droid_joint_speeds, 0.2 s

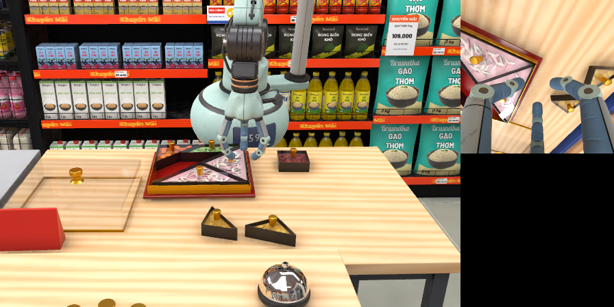R joints 21 24 104 4 45 -3, 438 -170 948, -1 0 -100, 94 -35 -1, 45, tips 0 -31 146, 26 15 146, -26 15 147. Torso joints 275. Base. Camera 1453 -523 1414, -87 28 -40, 30 95 0

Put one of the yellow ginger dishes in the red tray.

[-0.19, 0.51, -0.97, -0.06, 0.45, 0.30, 0.69, 0.000, 0.000, 0.000, 0.000, 0.000, 0.000, 0.000, 0.000, 0.000, 0.000, 0.000, 0.000, 0.00]
